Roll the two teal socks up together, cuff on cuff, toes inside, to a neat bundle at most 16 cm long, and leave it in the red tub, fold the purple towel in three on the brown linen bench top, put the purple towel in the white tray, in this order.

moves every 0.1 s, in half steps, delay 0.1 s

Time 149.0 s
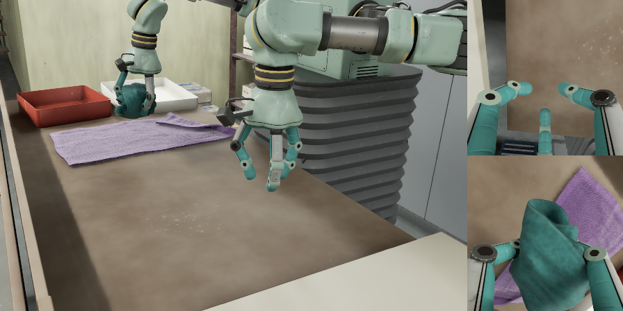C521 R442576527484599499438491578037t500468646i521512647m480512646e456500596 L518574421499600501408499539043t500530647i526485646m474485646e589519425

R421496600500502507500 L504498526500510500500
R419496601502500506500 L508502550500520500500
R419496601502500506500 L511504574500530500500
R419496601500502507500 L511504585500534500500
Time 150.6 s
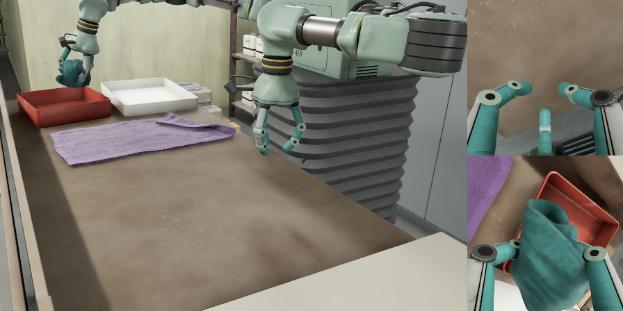C521 R380575599469595499443482580037t500468646i521512647m480512646e457509639 L524579472500600500459500591043t500530647i526485646m474485646e578520426

R462530545 L511504566500528500500
R480532524 L509502551502522499500
R494522509 L506500529
hold
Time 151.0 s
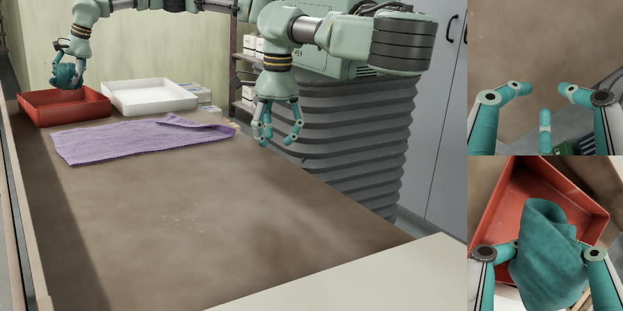C521 R371580609466594499443481580037t500468646i521512647m480512646e455514638 L526580485500600499477501597043t500530647i526485646m474485646e568520429

hold
hold
hold
hold
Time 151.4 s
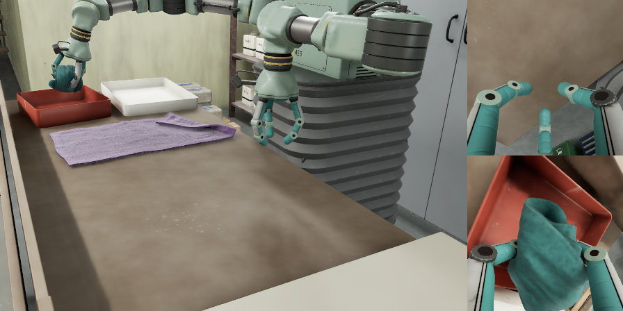C521 R371582609466594499443480580037t500468646i521512647m480512646e455515638 L526580486500600500479500598043t500530647i526485646m474485646e566521429

R505496497 L502500499
L503500498
hold
hold
L502498499
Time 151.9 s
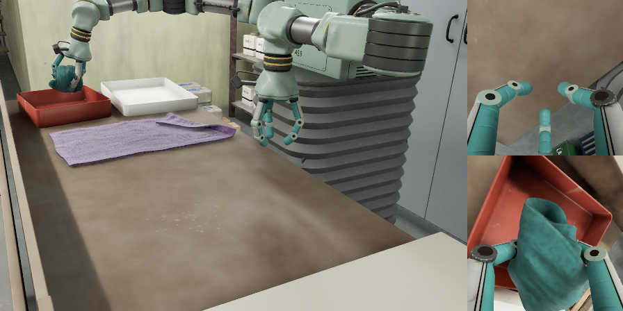C521 R371582609466594499443480580037t500468646i521512647m480512646e455515638 L526580486500600500478500598043t500530647i526485646m474485646e567521429

hold
hold
hold
R503496498
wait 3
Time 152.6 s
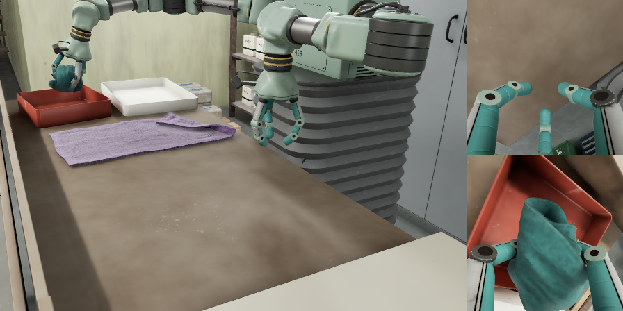C521 R371582609466594499443480580037t500468646i521512647m480512646e455515638 L526580486500600500478500598043t500530647i526485646m474485646e567521429

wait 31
R503514501
R501532502
R500550500
R499556498
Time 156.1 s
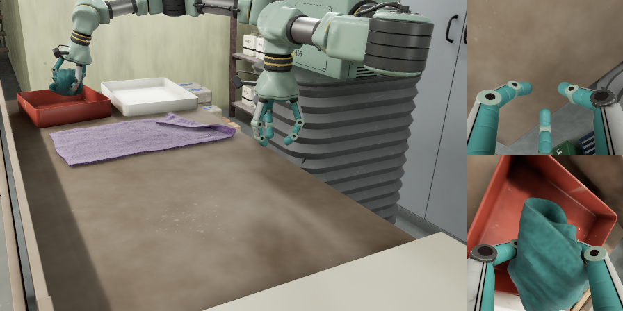C521 R371586609466594499443480580037t500468646i521512647m480512646e455517638 L526580486500600500478500598043t500530647i526485646m474485646e567521429

R499560498
R500556500
R500546500
R501532502499502503500
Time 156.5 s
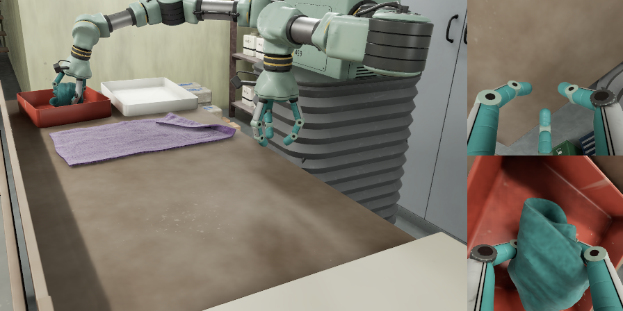C521 R370597609466594499443481580037t500468646i521512647m480512646e454524636 L526580486500600500478500598043t500530647i526485646m474485646e567521429

R503516501
R504504500
hold
hold
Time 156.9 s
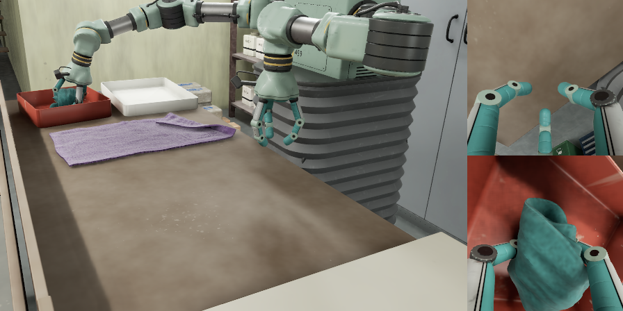C521 R370601609465594499444480581037t500468646i521512647m480512646e454526635 L526580486500600500478500598043t500530647i526485646m474485646e567521429

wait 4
Rt500496501i504502500m496502501
R504494500t500484502i517510502m482510503
R504492500t500472501i530518501m469518502
Rt500473499i530518499m469518499
R506492501t500481498
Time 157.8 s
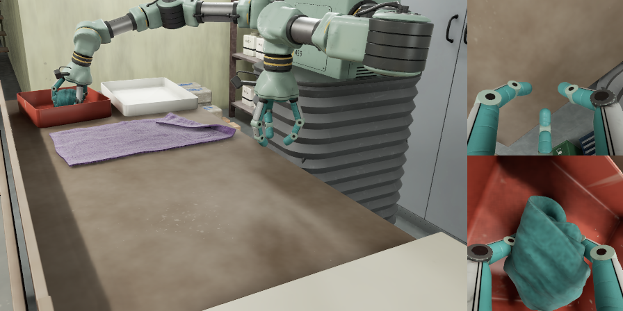C521 R370600608465594499444480581071t500452648i536521649m464521649e454526635 L526580486500600500478500598043t500530647i526485646m474485646e567521429

Rt500489498
R504492500t500496499m496502499
R504492500t500501500
R504492500
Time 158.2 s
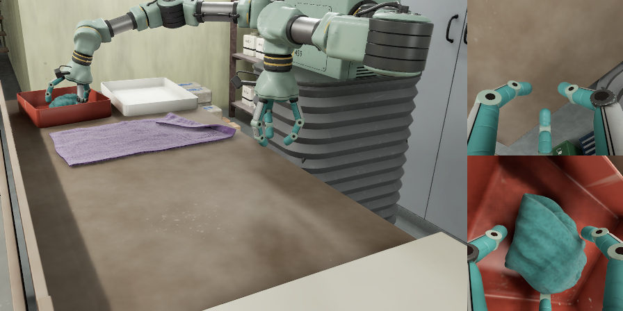C521 R370600609465594499444480581115t500433646i556532647m444532647e454526636 L526580486500600500478500598043t500530647i526485646m474485646e567521429

R506492501
hold
R504490500
R507476500
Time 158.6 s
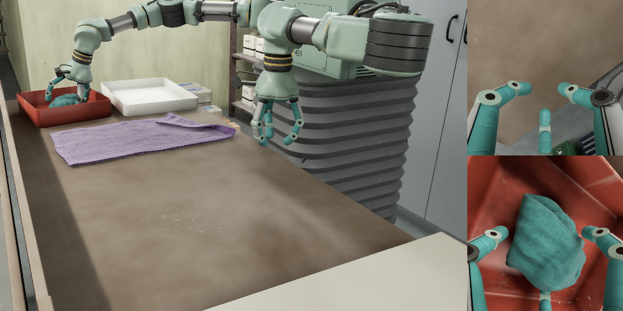C521 R370599609465594499444480581114t500435646i556533647m444532647e454525636 L526580486500600500478500598043t500530647i526485646m474485646e567521429

R509458499
R512432500
R516412499
R524400492
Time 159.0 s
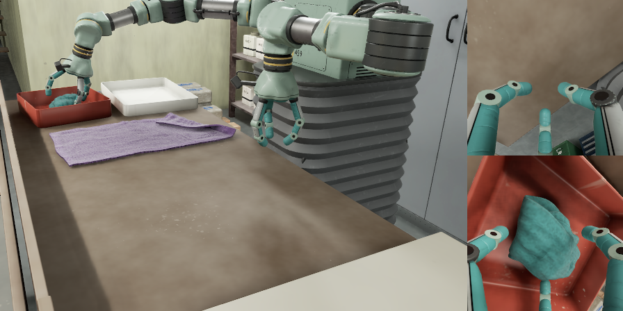C521 R371593608465594499444480581114t500435646i556533647m444532647e455521638 L526580486500600500478500598043t500530647i526485646m474485646e567521429

R536404482
R553428464
R568454450
R568478447
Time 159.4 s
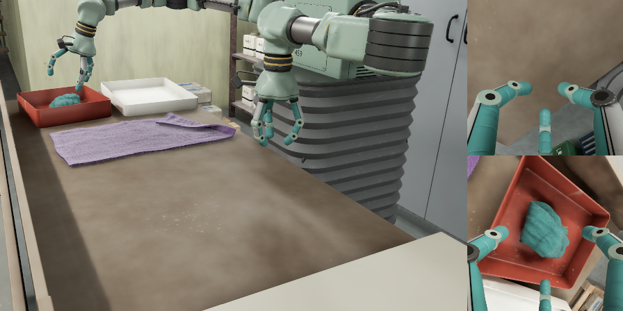C521 R377576605465594499444480581114t500435646i556533647m444532647e457511643 L526580486500600500478500598043t500530647i526485646m474485646e567521429

R562490452
R549496462
R537498469
R523498483
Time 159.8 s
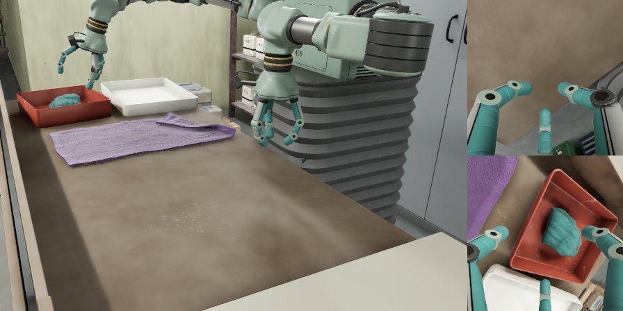C521 R388574596465594499444480581114t500435646i556533647m444532647e459507646 L526580486500600500478500598043t500530647i526485646m474485646e567521429

hold
hold
hold
R492498505500504500500t500509500i493495500m507496500
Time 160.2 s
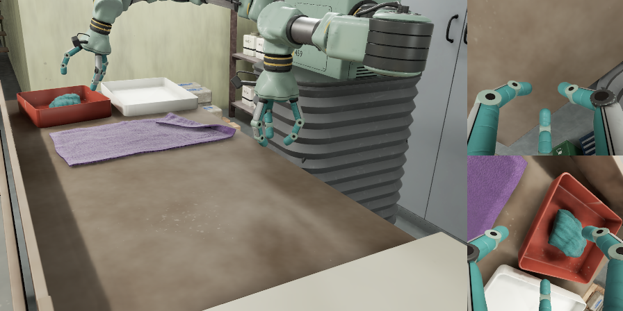C521 R390574594465594499444480581114t500435646i556533647m444532647e459506646 L526580486500600500478500598043t500530647i526485646m474485646e567521429

R483502511501508502500t500513500i490494500m510494500
R476504515499512503500i490494500m510494500
R475504516500512504500t500506500i489494500m510494500
R475504516500512504500t500503500i489494500m510494500
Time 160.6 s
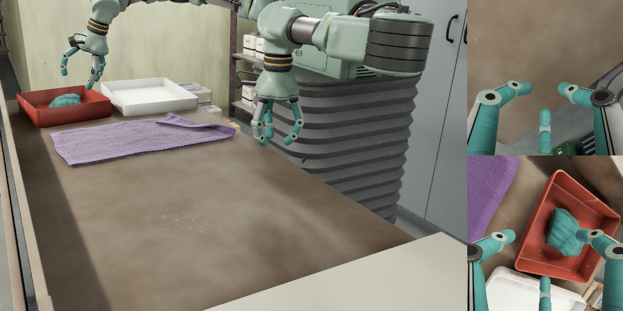C521 R388574596465594501448480583093t500446646i548527647m452527647e459507644 L526580486500600500478500598043t500530647i526485646m474485646e567521429

R475504516500512504500t500504500i490494500m510494500
R475504516499512506500t500506500i490494500m510494500
R474504514499512506500t500511500i490494500m510494500
R475504513499512506500t500512500i490494500m510494500
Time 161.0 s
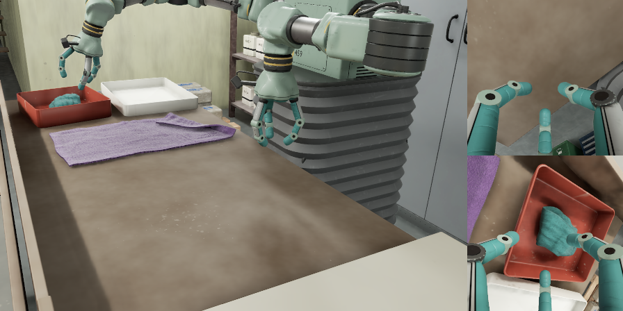C521 R382576599462593503455479587071t500452646i536521647m464521647e458509642 L526580486500600500478500598043t500530647i526485646m474485646e567521429

R475504516500512504500t500512500i496497500m505497500
R475504516500512504500i499500500
R475504516500512504500t500503499i494497498m506497498
R476504515499514506500t500502500i498499500m502499500
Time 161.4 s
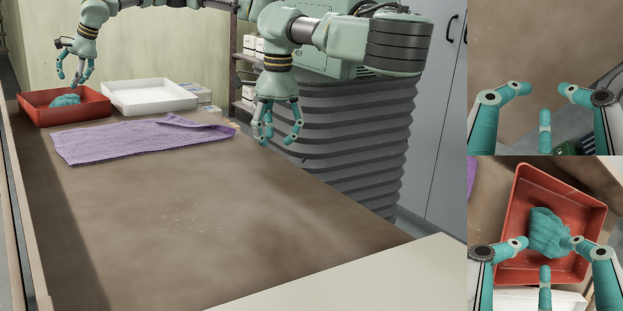C521 R377577602460592506463478590050t500466646i528516647m472516647e456511640 L526580486500600500478500598043t500530647i526485646m474485646e567521429

R476504515499512506500i498498499m503499499
R476506515499512506500t500506499i494497498m506496498
R476508515499512506500t500499500i500500501m500500501
R476510515499512506500t500503499i496498499m504498499
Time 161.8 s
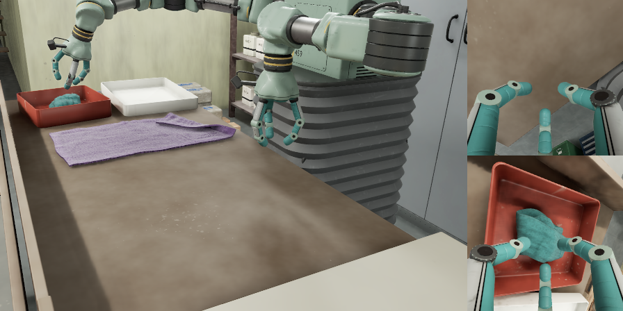C521 R372579605458590509471477593042t500469646i524514645m476514645e455513637 L526580486500600500478500598043t500530647i526485646m474485646e567521429

R480514513499510506500t500500501i504502501m496502501
R483520511500508504500
R488524507500506504500t500500501
R493526507
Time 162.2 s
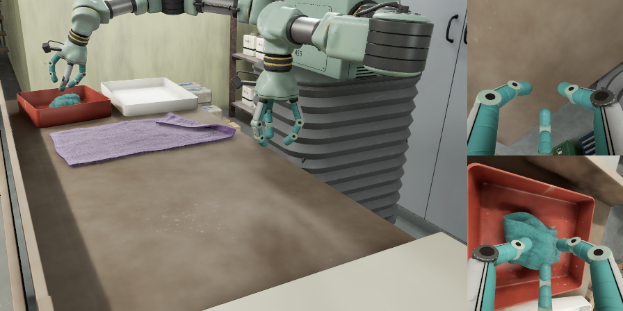C521 R367582607456589511478477595042t500470646i524514646m476514646e454516634 L526580486500600500478500598043t500530647i526485646m474485646e567521429

R496528505499504503500
R499530503
R503530501
R503528501
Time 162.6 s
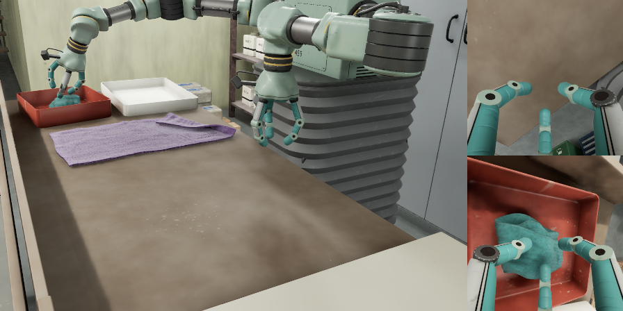C521 R365588608455589512481477595044t500470647i526515646m474515646e453520633 L526580486500600500478500598043t500530647i526485646m474485646e567521429

R504524500
R504514500
hold
hold
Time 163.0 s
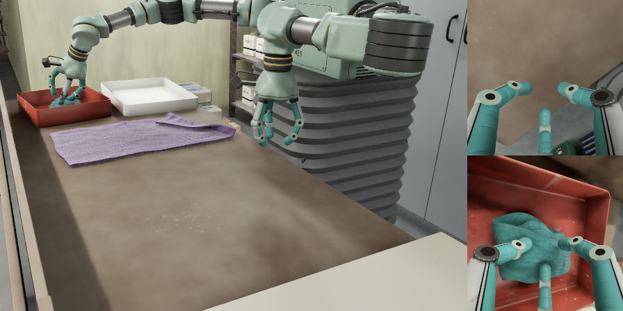C521 R365593608455589512481477595044t500470647i526515646m474515646e453523632 L526580486500600500478500598043t500530647i526485646m474485646e567521429

hold
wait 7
R500506504500496500500
R500514512500492500500
R498514523500486500500
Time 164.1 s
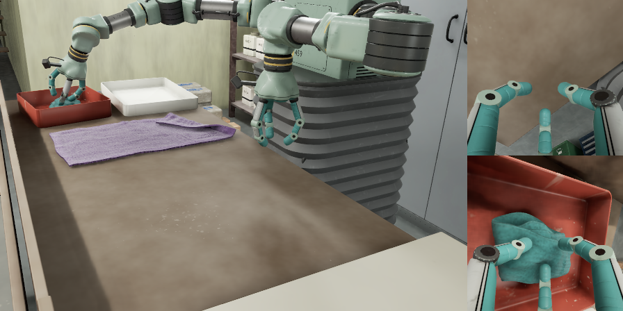C521 R365594608455589512479477595044t500470647i526515646m474515646e453523632 L526580486500600500478500598043t500530647i526485646m474485646e567521429

R494504532500480500500
R492498536500476500500
R490496537500474500500m500501501
R492498536500474500500
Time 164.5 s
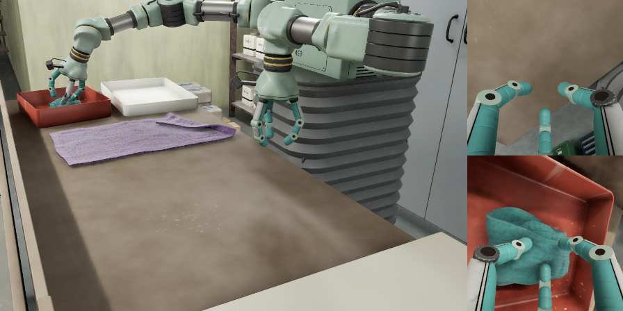C521 R363595614454589506467477592044t500470647i526515646m474515646e454525636 L526580486500600500478500598043t500530647i526485646m474485646e567521429

R493498538500474500500
R494498535500474500500
R492496536501474502500
R491496534501476502500
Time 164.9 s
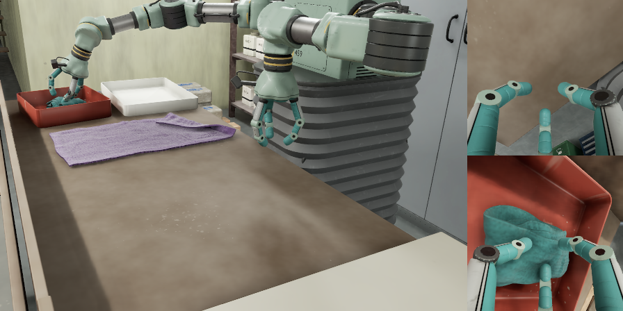C521 R361595620454589498452477585044t500470647i526515646m474515647e455527640 L526580486500600500478500598043t500530647i526485646m474485646e567521429

R493496530499478503500
R498496520
R501496509500492500500
R506498501500498500500
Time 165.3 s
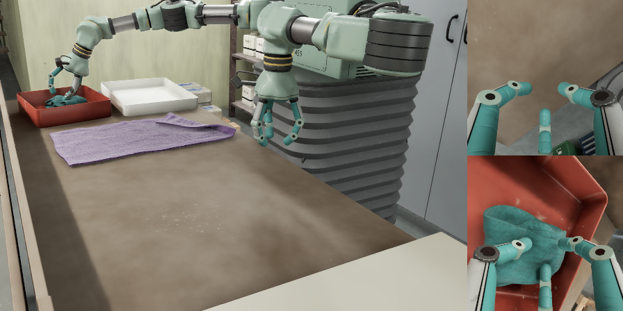C521 R359595625454588492443477579044t500470647i526515646m474515647e456529641 L526580486500600500478500598043t500530647i526485646m474485646e567521429

hold
R504496500
hold
hold
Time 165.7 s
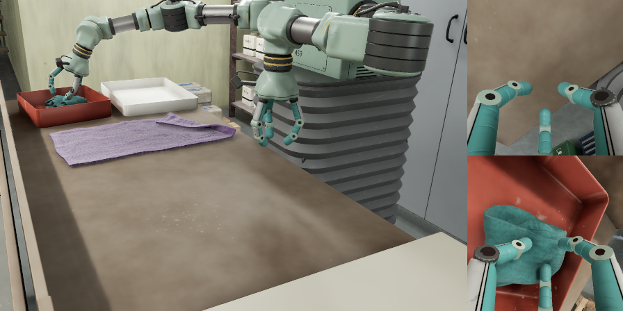C521 R359595625454588492442477578044t500470647i526515646m474515647e456530641 L526580486500600500478500598043t500530647i526485646m474485646e567521429

R502498506
R499498513
R495498518
R495494515
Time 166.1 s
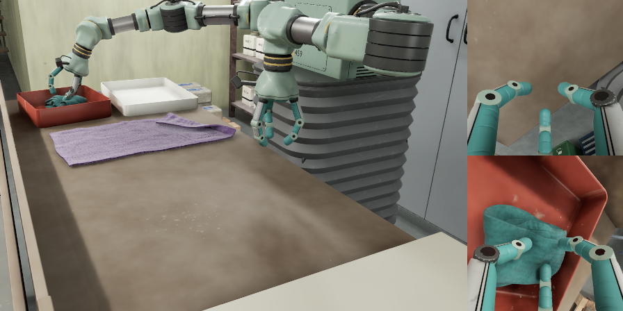C521 R359595627454588492442477578044t500470647i526515646m474515647e455530641 L526580486500600500478500598043t500530647i526485646m474485646e567521429

R499480510
R506460501503500501500
R517434489502502499500
R530420476501504497500
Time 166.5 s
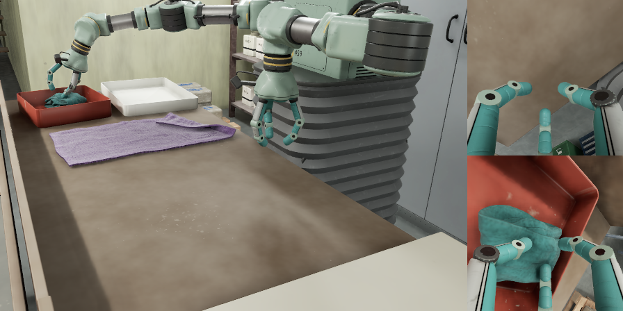C521 R358591628454588493442476578044t500470647i526515646m474515647e455530639 L526580486500600500478500598043t500530647i526485646m474485646e567521429

R547430458500508493500
R564450443501512490500
R575470431500514488500
R577480430501514487500
